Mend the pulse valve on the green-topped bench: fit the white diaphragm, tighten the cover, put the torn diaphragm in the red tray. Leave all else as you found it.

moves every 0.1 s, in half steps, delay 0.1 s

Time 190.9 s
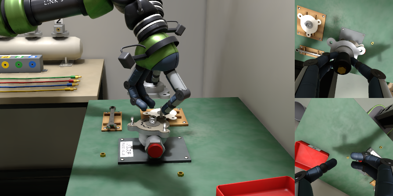C519 R500569428500600500425500566029t500476629i512523630m488523631e400521445 L498568496500600500528500404026t500521644i512478646m488478646e415520549

R497496530501500502500 L497490643500490500500
R499494559504500505500 L497490643500490500500
R500490598505500506500 L499492642500490500500
R500488628507500508500 L499492642503490500500
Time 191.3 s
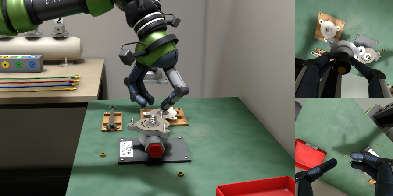C519 R500568436498600501425498566029t500476629i512523630m488523631e401521444 L498566520500600499533499406026t500521644i512478646m488478646e408521554

R498486644507500508500 L499492642503490500500
R499484652509500508500 L497492643503490500500
R498486653509500508500 L497490643500490500500
R500486649509500508500 L497490643500490500500
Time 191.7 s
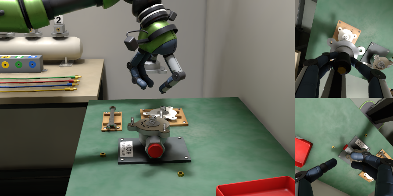C519 R499566461494600505425492566029t500476629i512523630m488523631e408521443 L497565544500600499539499408026t500521644i512478646m488478646e405521555

R499488630508500509500 L497490643503490500500
R498488605507500508500 L499492642503490500500
R498492565 L497492640503490500500
L497490637501490502500
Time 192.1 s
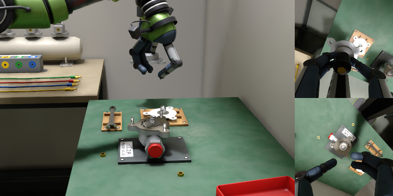C519 R499564481490599508425487565029t500476629i512523630m488523631e416521447 L497564568500600500544499410026t500521644i512478646m488478646e408521556

R497498508503500500500 L496490620501492502500
L498492595503494500500
L497494558
hold
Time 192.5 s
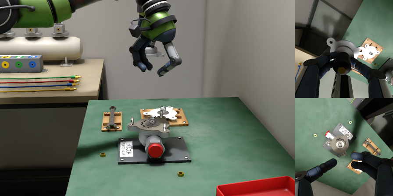C519 R499564482490599509425486565029t500476629i512523630m488523631e416521447 L496563586500600500548500412026t500521644i512478646m488478646e413521560

L499496508
L500496500
hold
hold
hold
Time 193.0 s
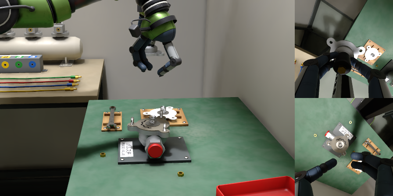C519 R499564482490599509425486565029t500476629i512523630m488523631e416521447 L496563587500600501548500412026t500521644i512478646m488478646e413521560

hold
R499498496 L499496496
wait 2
R500500497
hold
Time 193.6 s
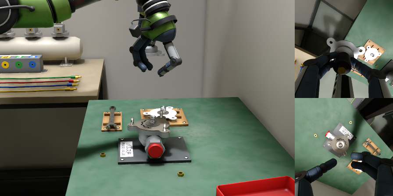C519 R499564482490599509425486565029t500476629i512523630m488523631e416521447 L496563587500600501548501412026t500521644i512478646m488478646e413521560

hold
hold
R496502498 L499500498
R496514498e501516502 L499512498e501516502
R496532498e501534502 L497528500e501534502
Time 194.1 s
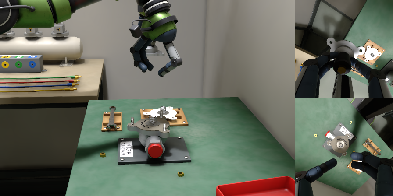C519 R499565482490599509425486565029t500476629i512523630m488523631e416521447 L497564587500600501548500412026t500521644i512478646m488478646e413521560

R499550498e501550502 L496548498e501550502
R499562498e501554502 L499560498e500554500
R499562498e500554500 L499560498e500554500
R499558498e500552500 L499556498e501552502
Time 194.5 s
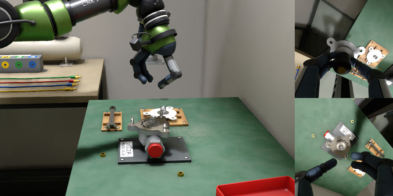C519 R499575481490599509425486565029t500476629i512523630m488523631e416530447 L497574587500600501548500412026t500521644i512478646m488478646e413530560

R499552498e501552502 L496550498e501552502
R499550498e501552502 L496548498e501552502
R497548500e501552502 L499546498e501552502
R496542498e503552500 L499538498t500476489i500524490e504552502
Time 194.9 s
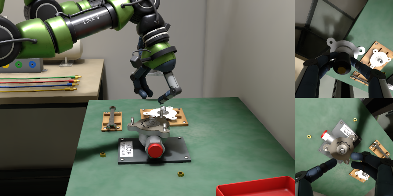C519 R499584481490599509425486565029t500476629i512523630m488523631e416539447 L496583587500600501548500412026t500521644i512478646m488478646e413539560

R499526498e504542502 L499524498e504542502
R499512498
hold
hold
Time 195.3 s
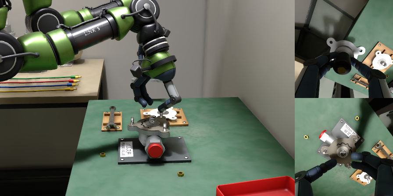C519 R499587482490599509425486565029t500476629i512523630m488523631e417544447 L496586587500600501548500412026t500521644i512478646m488478646e413544560

hold
R497514497
R496528495
R496534495500502500500
R497532497
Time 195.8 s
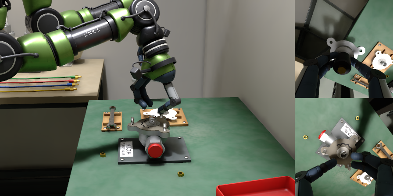C519 R499590481490599509425486565029t500476629i512523630m488523631e416544447 L496586587500600501548500412026t500521644i512478646m488478646e413544560

R499524498
R499518498
R499516498
R499514498
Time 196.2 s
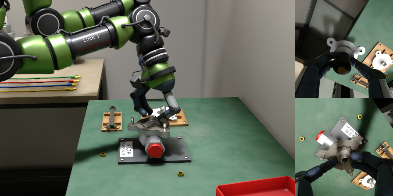C519 R499594481490599509426486566029t500476629i512523630m488523631e416544447 L496586587500600501548500412026t500521644i512478646m488478646e413544560

hold
hold
hold
hold
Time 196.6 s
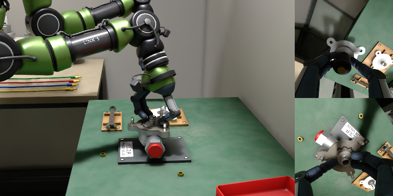C519 R499596481490599509426486566029t500476629i512523630m488523631e416544447 L496586587500600501548500412026t500521644i512478646m488478646e413544560

Rt500505500i500495500m500495499
hold
Rm500495500
Rt500505500i500495500m500495500
Rt500505500i500495500m500495500
Ri500495500m500495500
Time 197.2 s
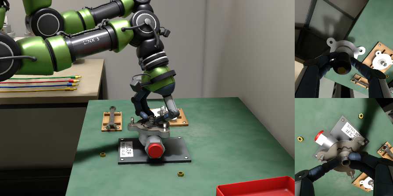C519 R499596481490599509426486566017t500482629i512517630m488517631e416544447 L496586587500600501548500412026t500521644i512478646m488478646e413544560

Rt500505500i500495500m500501500
R497500497t500505500i500495500m500501500
Rt500500499i500499500m500499500
Rt500501499i500499499m500495499
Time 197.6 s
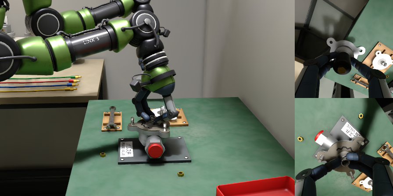C519 R499596481490599509426486566011t500487630i512513631m488517631e416544447 L496586587500600501548500412026t500521644i512478646m488478646e413544560

Rt500501498i500499498m500494498
Rm500495498
R499500498t500503498i500498499
Rt500503499
R499498498
R499496498
R499492498
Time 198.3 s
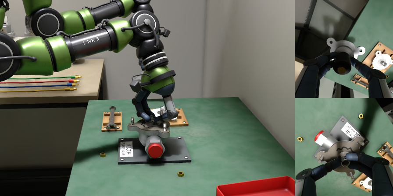C519 R499596481490599509426486566010t500487629i512512630m488515631e415544447 L496586587500600501548500412026t500521644i512478646m488478646e413544560

R499488498
R499484498
R499478498
R499472498
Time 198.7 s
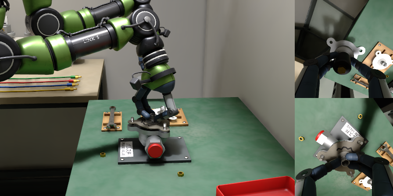C519 R499594481490599509426486566010t500487629i512512630m488515631e416544447 L496586587500600501548500412026t500521644i512478646m488478646e413544560

R499464498
R499468498t500503498 Lt500476490
Rt500504498m500495498
Ri500498499
